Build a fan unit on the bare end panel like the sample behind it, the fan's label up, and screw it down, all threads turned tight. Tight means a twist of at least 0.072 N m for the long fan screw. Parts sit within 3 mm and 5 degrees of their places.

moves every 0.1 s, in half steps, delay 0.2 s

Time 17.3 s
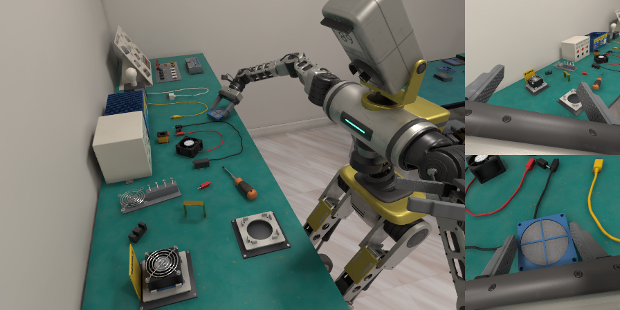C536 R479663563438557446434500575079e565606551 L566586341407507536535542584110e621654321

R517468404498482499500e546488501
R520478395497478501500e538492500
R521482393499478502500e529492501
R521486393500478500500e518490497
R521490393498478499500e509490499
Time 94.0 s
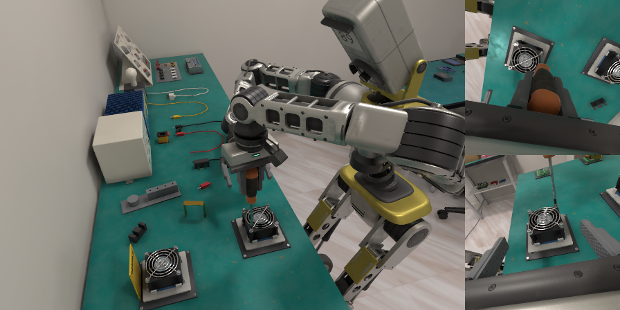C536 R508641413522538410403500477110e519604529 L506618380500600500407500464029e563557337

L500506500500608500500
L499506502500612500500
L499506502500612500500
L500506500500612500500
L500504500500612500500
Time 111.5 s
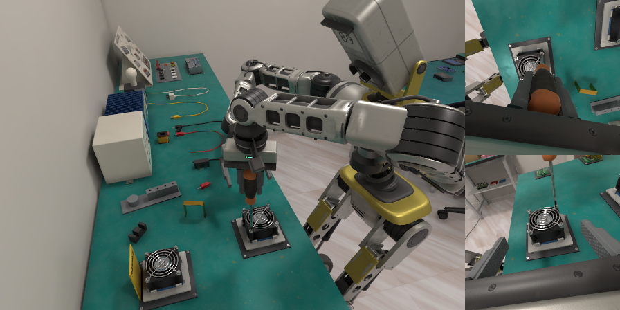C536 R508641412522538410403500477110e519604529 L506619380500600499403500526029e564556338

L502504501500612500500
L502504501500612500500
L500504500500612500500
L500504500501614498500e493522489
L501504498501614498500
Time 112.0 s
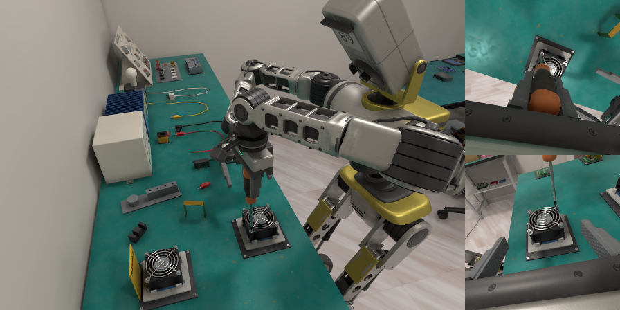C536 R508641413522538410403500477110e519604529 L506619380500600500463500593029e561563334

L503504499500612500500
L503504499500612500500
L501504498500612500500
L501504496500612500500e496518492
L501504496500612500500
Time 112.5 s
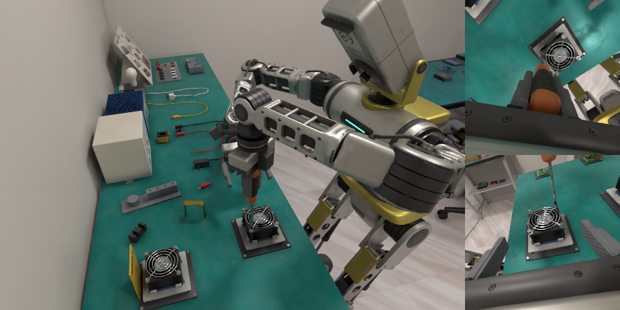C536 R508641412522538410403500477110e519604529 L507619380500600500570500572029e559569331

L499504497500612500500
L499504497500612500500
L499504497500612500500
L497504497500614500500e495514496
L497504497500614500500
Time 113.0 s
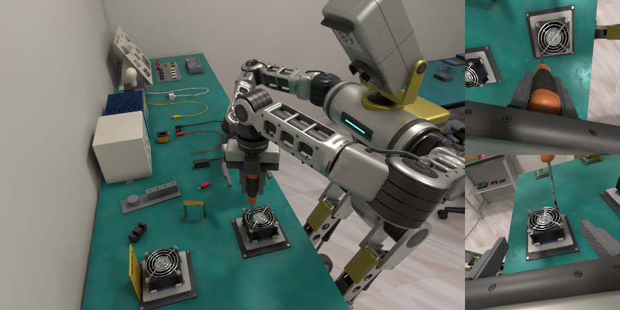C536 R508641412522538410403500477110e519604529 L507619380500600500597500476029e557574329

L497504497500612500500
L496504499500612500500
L496502499500604500500
L498496499499560502500
L498488499499506502500
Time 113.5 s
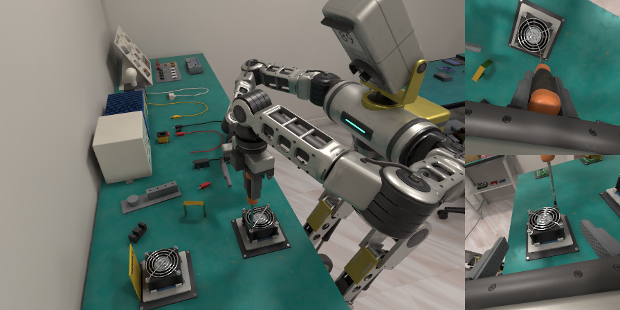C536 R508641412522538410403500477110e519604529 L507619379501600500529500404029e556579329

L500488500499450502500
L502494501500412500500e508480503
L502498501500394500500
L502498501500390500500
L501500503502390501500
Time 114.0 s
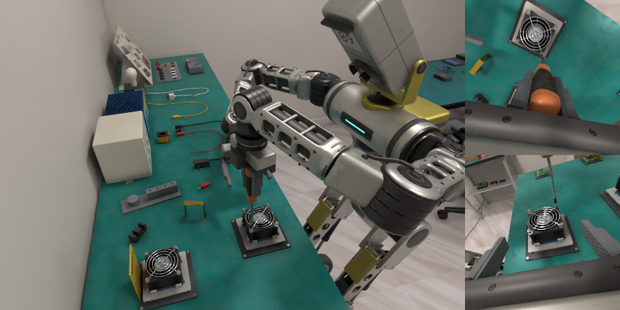C536 R508641412522538410403500477110e519604528 L506617379500600500555500416029e556577329

L501500503500390500500e508480503
L501500503500390500500
L501500503499390502500
L500500500500390500500
L500498500500390500500
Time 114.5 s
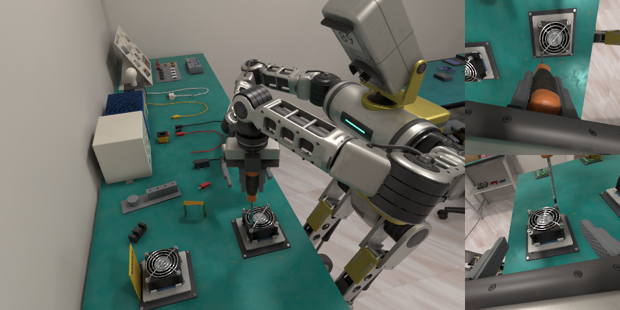C536 R508641412522538410403500477110e519604529 L507617380500600500600500494029e558572330

L499498502500390500500e508474509
L499500504499390502500
L497500501499390502500
L497500501500390500500
L497498501500390500500
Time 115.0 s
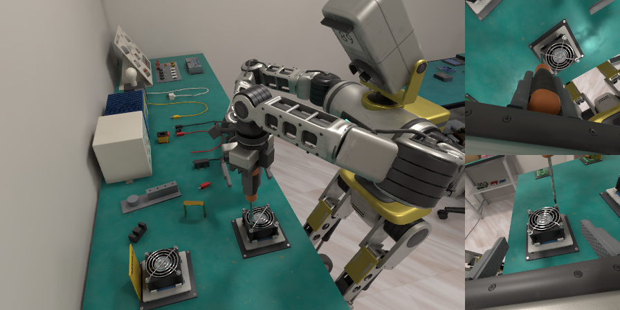C536 R508641413522538410403500477110e519604529 L507617380500600500548500588029e560567332

L498498499500390500500e511474512
L498500499500390500500
L498500499500390500500
L498500499500390500500
L499498497499390502500
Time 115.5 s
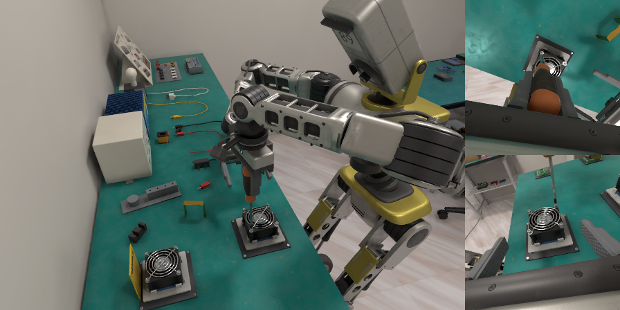C536 R508641412522538410403500477110e519604529 L506617380500600500450500586029e562561335

L499498497499390502500e513472517
L501500498500390500500
L501500498500390500500
L501498498500398500500
L500498500500436500500
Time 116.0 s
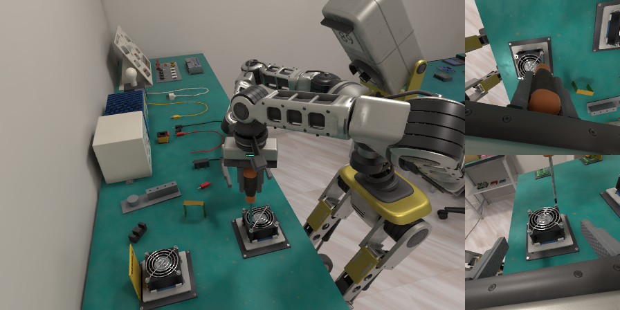C536 R508641412522538410403500477110e519604529 L506618380500600500400500501029e564555339

L500500500
L500500500500496500500
hold
hold
L500508500
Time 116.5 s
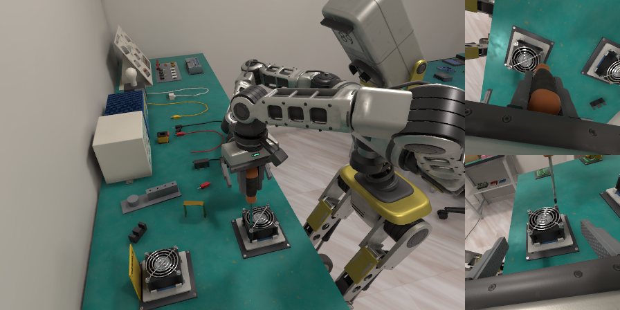C536 R508641412522538410403500477110e519604529 L506617380500600500407500463029e566552341

L500516500500508500500
L500512500500546500500
L497506501500588500500
L499504502500608500500e491522482
L499504502502612501500
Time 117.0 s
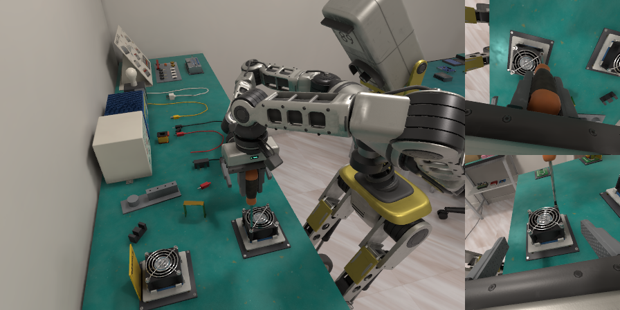C536 R508641413522538410403500477110e519604529 L506619380500600500401500485029e565553340

L500504500502612501500
L500504500500612500500
L501504503500612500500
L502504501500614500500
L502504501500614500500e494522487
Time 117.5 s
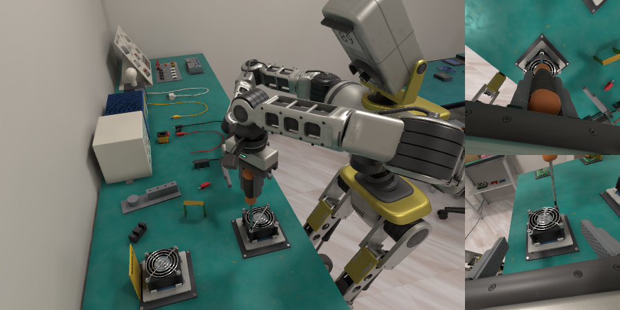C536 R508641412522538410403500477110e519604529 L506619380500600500429500570029e562560335

L502504501500612500500
L501504498500612500500
L501504498503612499500
L501504498500612500500e495520490
L501504498500612500500
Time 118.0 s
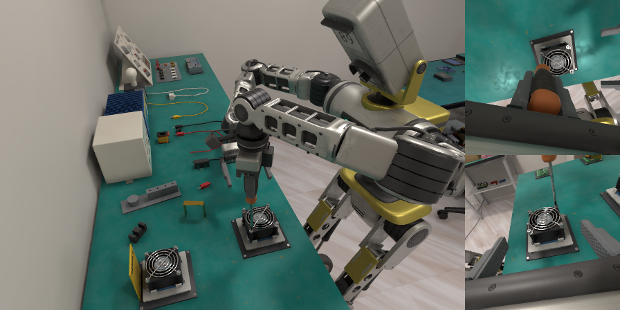C536 R508641413522538410403500477110e519604529 L507619380500600500535500594029e560566332

L501504498500614500500
L501504496500614500500
L499504497500612500500e496518492
L499504497500612500500
L499504497500612500500
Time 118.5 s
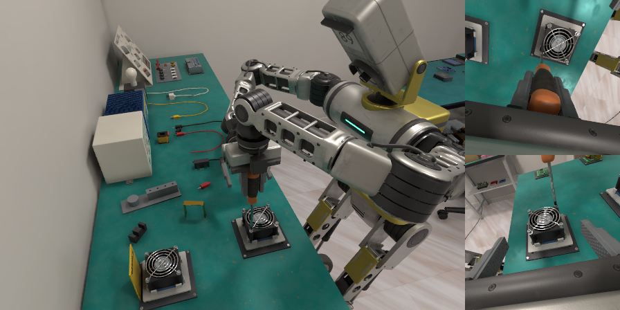C536 R508641412522538410403500477110e519604529 L507619380500600500596500527029e558572330

L499504497500612500500
L497504497500612500500
L496504499500612500500e497514497
L496504499500612500500
L496502499499604502500
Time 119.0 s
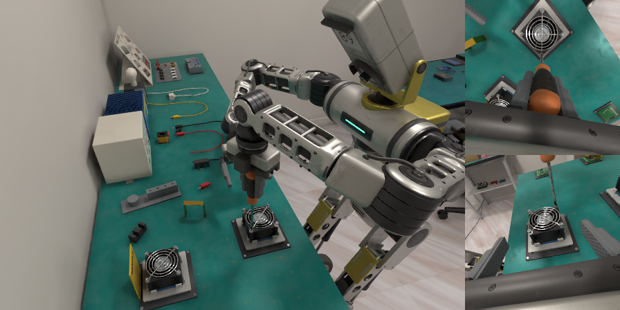C536 R508641413522538410403500477110e519604529 L507619379500600500565500424029e557577329

L498494499499562502500
L498488499499508502500
L500488500499450502500
L502494501500410500500
L502500501500394500500e508480501
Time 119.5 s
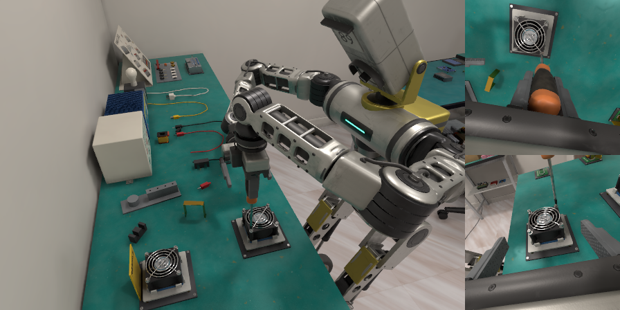C536 R508641412522538410403500477110e519604529 L506618379500600500520500402029e556579329

L502500501500392500500
L501498503502390501500
L501498503502390501500
L501500503500390500500
L501500503500390500500e509476505
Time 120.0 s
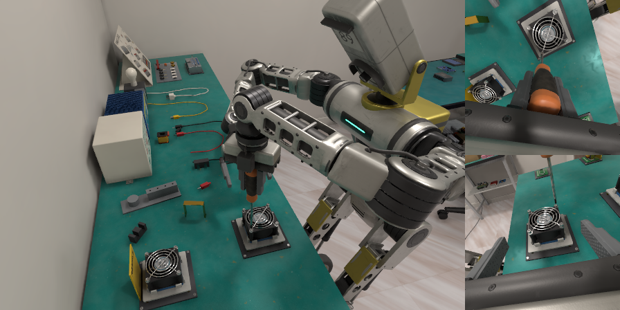C536 R508641412522538410403500477110e519604529 L507617380500600500593500463029e557574329

L499500502500390500500
L499500502500390500500
L499500502500390500500
L499498502499390502500
L497500501499390502500e510476509
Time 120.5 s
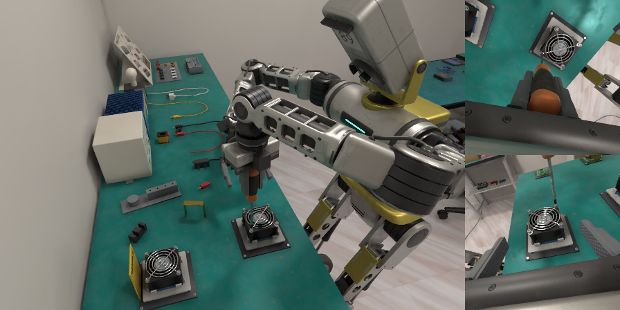C536 R508641412522538410403500477110e519604529 L507618380500600500579500561029e559569331

L498500499500390500500
L498498499500390500500
L498498499500390500500
L497498501500390500500e510474514
L498500499500390500500
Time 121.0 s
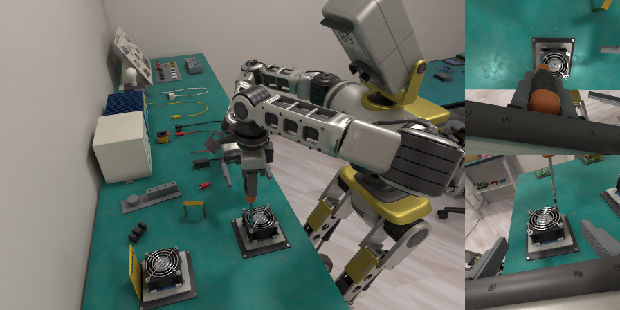C536 R508641412522538410403500477110e519604529 L506617380500600500489500599029e561564333

L498500499499390502500
L498500499500390500500
L501498498500390500500
L499498497500390500500e513472519
L501500498500390500500
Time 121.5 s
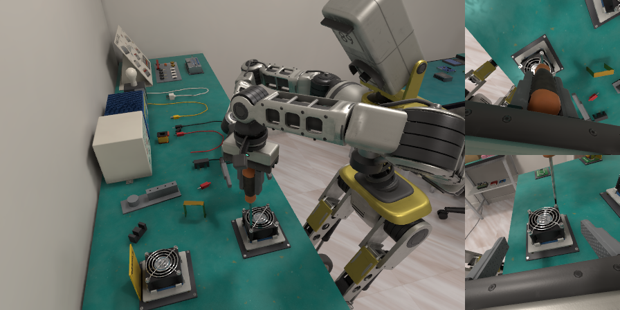C536 R508641412522538410403500477110e519604529 L506618380500600500409500542029e563557337

L501500498499396502500
L501500498499436502500
L500498500500478500500
hold
hold
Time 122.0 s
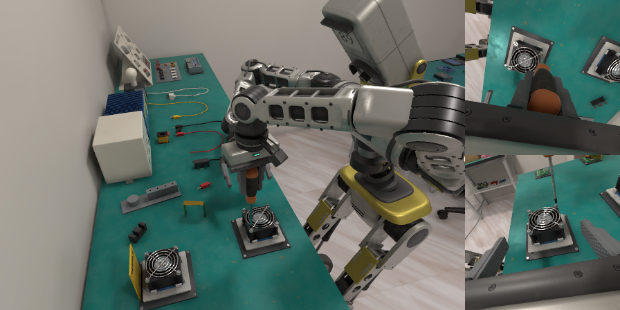C536 R508641413522538410403500477110e519604529 L506618380499600500407499464029e566551341

L500508500500500500500
L500516500500506500500
L500514500500546500500
L498506499500588500500
L499504502500608500500
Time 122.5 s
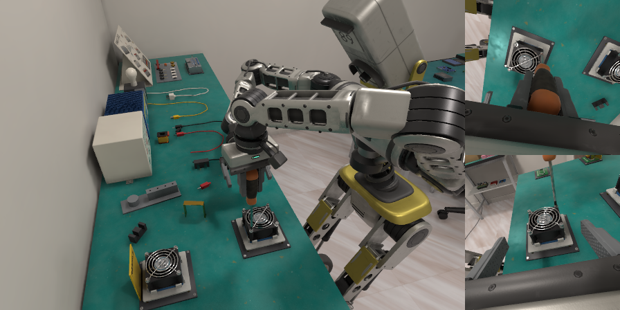C536 R508641413522538410403500477110e519604529 L506619380500600500405500469029e565552341

L499504502500612500500
L500504500502612501500e491524482
L500504500502612501500
L502504501500612500500
L502504501500612500500
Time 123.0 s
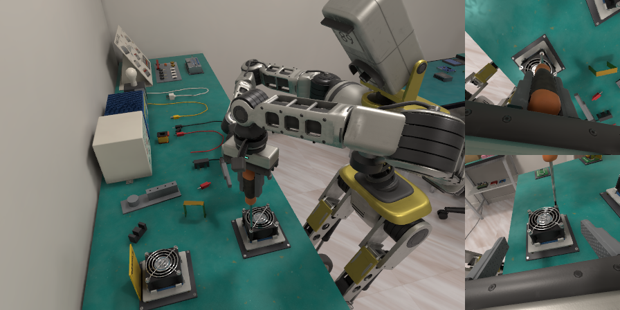C536 R508641412522538410403500477110e519604529 L506619380500600500422500563029e563558337

L502504501500614500500
L502504501500614500500
L501504498500612500500e496520488
L501504498502612501500
L501504498500612500500
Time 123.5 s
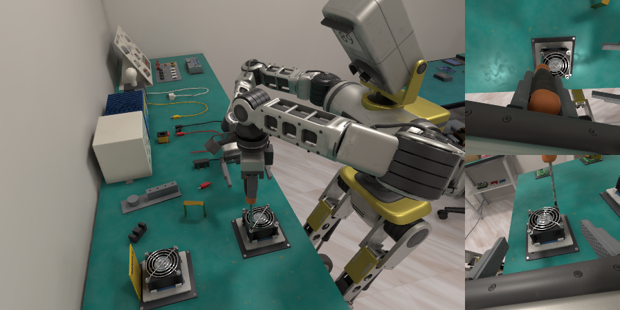C536 R508641413522538410403500477110e519604529 L507619380500600499515501599029e560565333

L501504498500614500500
L501504498500614500500
L501504498500612500500e496518492
L499504497500612500500
L499504497500612500500
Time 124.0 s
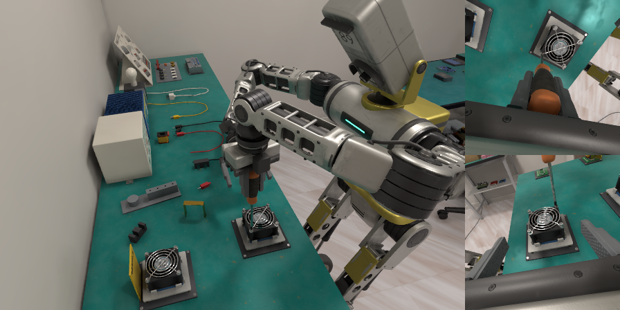C536 R508641412522538410403500477110e519604529 L507619380500600500593500537029e559571330

L499504497500612500500
L499504497500612500500e496516494
L497504497500614500500
L497504497500614500500
L496504499500612500500
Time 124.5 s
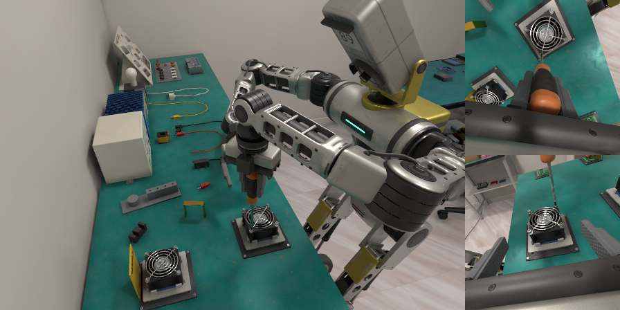C536 R508641413522538410403500477110e519604529 L507619380500600500585500448029e557575329

L496502499500604500500
L498494499500560500500
L498488499500508500500
L500488500499452502500e506482502
L502494501499410502500e508478503
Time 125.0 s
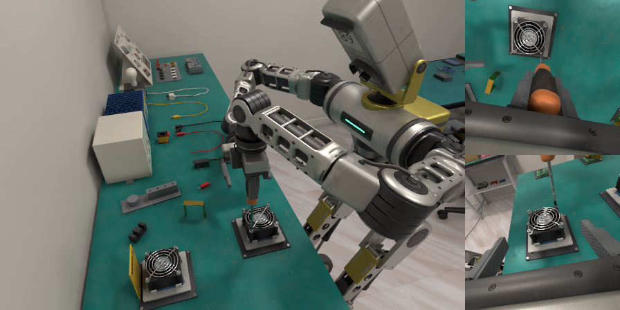C536 R508641412522538410403500477110e519604528 L506619379500600500514500401029e555579329

L502498501500394500500
L502500501502392501500
L502500501502390501500
L502498501500390500500e507478504
L501500503500390500500
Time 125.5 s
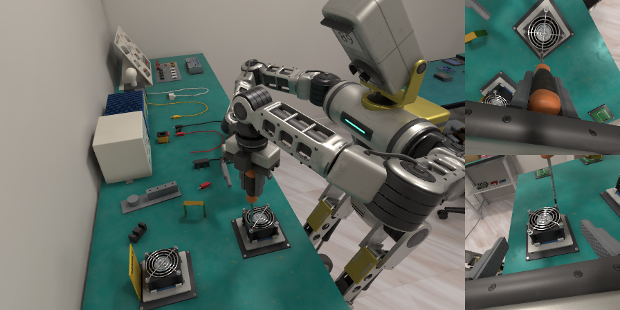C536 R508641412522538410403500477110e519604528 L507618379500600500584500445029e557575329

L501500504500390500500
L499500502500390500500
L499498502500390500500
L499500502500390500500e510474509
L499500502500390500500
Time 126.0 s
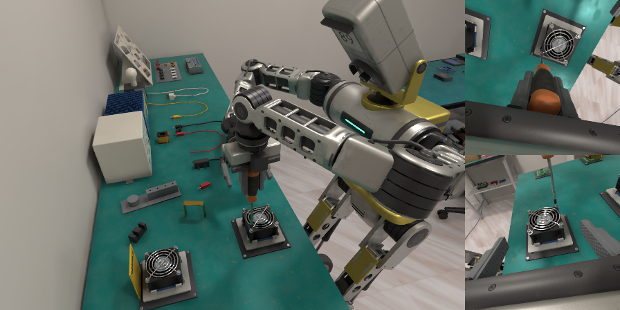C536 R508641412522538410403500477110e519604529 L507618380500600500594500534029e559570330

L497498501499390502500
L497498501499390502500
L498500499500390500500
L498500499500390500500
L498500499500390500500e510472516
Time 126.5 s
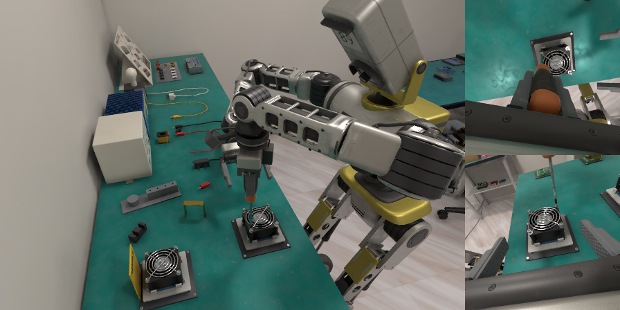C536 R508641412522538410403500477110e519604529 L506618380500600500509500600029e561564333

L498498499500390500500
L498498499500390500500
L498500499500390500500
L499500497500390500500
L501500498500390500500
